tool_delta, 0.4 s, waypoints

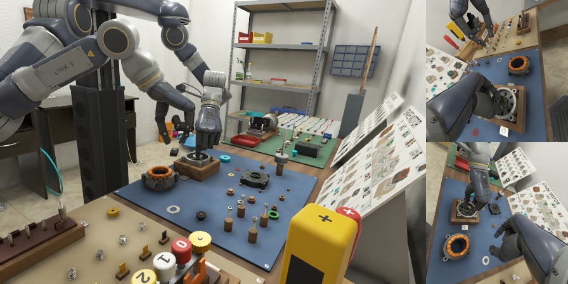R -78 179 548, 0 100 0, 92 0 38, 10, tips 15 29 124, 15 65 126, 6 43 74, -10 40 66, -22 39 59. L -28 266 693, -12 99 -1, -4 0 100, 5, tips 15 -30 125, 16 -58 125, 7 -43 70, -9 -41 62, -21 -40 56. Base. Camera 332, 2 32 95, 100 -6 0

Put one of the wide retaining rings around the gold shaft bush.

R500500500499500501501t500500500i500500500m500501499r500500500l501500499 L499500506500504499495t500495500i500504499m500500501r500500500l500500500 B500500500
